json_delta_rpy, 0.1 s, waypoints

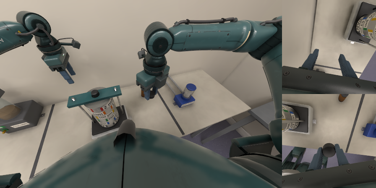R 350 -80 253, 1 -1 -100, 55 -83 1, 33. L 500 281 257, -1 1 -100, -98 -21 1, 57. Base. Head -7 50. Camera 106 -9 551, 64 -8 -77, -12 -99 0

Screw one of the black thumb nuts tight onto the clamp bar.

{"right": {"position": {"x": 1.3, "y": 22.9, "z": 16.0}, "rotation": {"roll": 0.4, "pitch": -0.1, "yaw": 3.9}, "grip": 0.00}, "left": {"position": {"x": -0.5, "y": -0.7, "z": 0.4}, "rotation": {"roll": 0.1, "pitch": 0.2, "yaw": -0.5}}, "base": {"forward": 0.0, "left": -0.1, "turn_left": 0.0}, "head": {"pan": -0.1, "tilt": 0.0}}
